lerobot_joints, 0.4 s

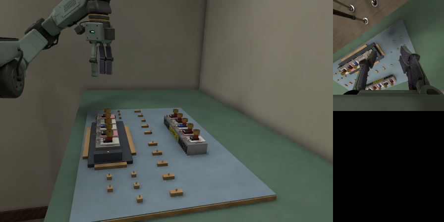R joints -63 106 51 126 52 109 157, 514 -22 181, -1 0 -100, 79 62 -1, 59. Torso joints 569. Base. Camera 214 -783 292, 58 76 -29, 80 -60 5
{"j1.pos": -63.3, "j2.pos": 105.6, "j3.pos": 50.7, "j4.pos": 126.2, "j5.pos": 51.8, "j6.pos": 109.5, "j7.pos": 156.6, "grip.pos": 49, "t1.pos": 569.1, "forward.pos": 0.0, "left.pos": 0.0, "turn_left.pos": 0.0}

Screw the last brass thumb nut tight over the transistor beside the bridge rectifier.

{"j1.pos": -64.8, "j2.pos": 106.3, "j3.pos": 51.1, "j4.pos": 126.0, "j5.pos": 51.8, "j6.pos": 109.2, "j7.pos": 158.4, "grip.pos": 50, "t1.pos": 568.8, "forward.pos": -0.2, "left.pos": 0.1, "turn_left.pos": 0.0}
